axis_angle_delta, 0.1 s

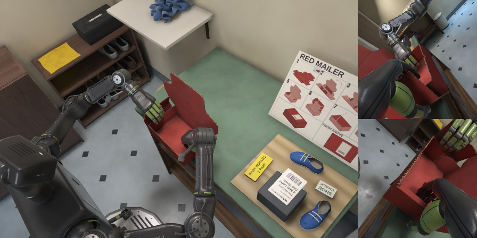R 529 -103 20, 8 -8 -99, 1 100 -8, 50, tips 15 14 124, 21 78 125, 4 81 125, -13 81 121, -27 83 110. L 499 117 87, 14 -27 -95, 5 96 -27, 61, tips 15 -4 123, 21 -80 125, 4 -79 125, -13 -80 122, -28 -82 110. Base. Camera 222 -609 1025, 30 54 -79, 74 -65 -17

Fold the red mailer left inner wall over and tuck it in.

right position: -0.2 0.1 -1.3; rotation: -0.98 0.16 0.10 1.5; gripper: 6.1; thumb: 0.0 0.0 0.0; index: 0.2 2.2 0.0; middle: 0.0 0.0 0.0; ring: 0.0 0.0 0.0; little: 0.0 0.0 0.0
left position: 0.4 -0.8 -1.0; rotation: -1.00 -0.01 -0.10 5.0; gripper: 4.4; thumb: 0.1 -1.3 0.1; index: 0.0 0.6 0.0; middle: 0.0 0.3 0.0; ring: 0.0 0.8 0.0; little: 0.0 0.8 -0.1
base: 0.0 0.0 0.0
